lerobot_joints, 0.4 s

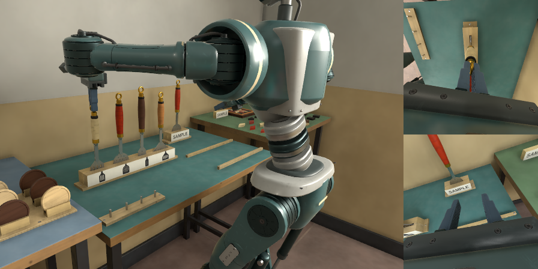R joints 31 78 -60 129 0 -54 87, 474 -331 207, 87 -7 -50, -9 -100 0, 42. L joints 89 44 -84 79 88 -95 -70, 544 275 276, 0 0 -100, 97 -26 0, 6. Torso joints 425. Base. Camera -373 782 502, 62 -72 -30, -75 -66 4
{"right_j1.pos": 30.9, "right_j2.pos": 78.2, "right_j3.pos": -60.1, "right_j4.pos": 129.0, "right_j5.pos": -0.5, "right_j6.pos": -53.5, "right_j7.pos": 87.1, "right_grip.pos": 39, "left_j1.pos": 89.2, "left_j2.pos": 44.0, "left_j3.pos": -84.3, "left_j4.pos": 79.1, "left_j5.pos": 88.3, "left_j6.pos": -94.8, "left_j7.pos": -70.0, "left_grip.pos": 5, "t1.pos": 425.0, "forward.pos": 0.0, "left.pos": 0.0, "turn_left.pos": 0.0}

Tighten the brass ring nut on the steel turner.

{"right_j1.pos": 31.0, "right_j2.pos": 78.3, "right_j3.pos": -60.1, "right_j4.pos": 129.1, "right_j5.pos": -0.3, "right_j6.pos": -53.6, "right_j7.pos": 87.0, "right_grip.pos": 39, "left_j1.pos": 89.5, "left_j2.pos": 44.2, "left_j3.pos": -84.6, "left_j4.pos": 79.2, "left_j5.pos": 88.6, "left_j6.pos": -94.7, "left_j7.pos": -125.0, "left_grip.pos": 0, "t1.pos": 424.0, "forward.pos": 0.0, "left.pos": 0.2, "turn_left.pos": 0.0}
